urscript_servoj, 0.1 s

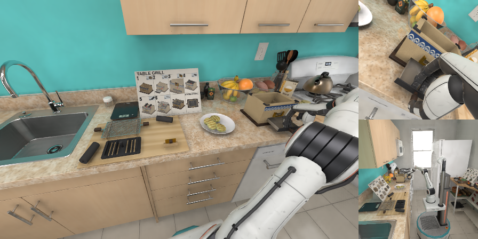R joints 74 31 63 14 83 -97, 383 -613 48, 5 -2 -100, 98 -16 6, 26, tips 22 42 176, 34 88 178, 8 89 178, -15 61 79, -31 60 72. Torso joints 332. Base. Camera 25 128 506, 78 -23 -58, -29 -96 0
servoj([1.2913, 0.5458, 1.1004, 0.2493, 1.4462, -1.6932])
rq_move(207)
set_thumb([0.022, 0.042, 0.176])
set_index([0.034, 0.088, 0.178])
set_middle([0.008, 0.089, 0.178])
set_ring([-0.015, 0.061, 0.079])
set_little([-0.031, 0.060, 0.072])
set_torso([0.332])
set_base([0.000, 0.000, 0.0000])

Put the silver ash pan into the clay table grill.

servoj([1.2633, 0.5853, 1.0327, 0.2289, 1.4593, -1.6712])
rq_move(235)
set_thumb([0.026, 0.076, 0.164])
set_index([0.031, 0.068, 0.171])
set_middle([0.008, 0.073, 0.171])
set_little([-0.030, 0.059, 0.073])
set_base([0.000, 0.000, -0.0001])
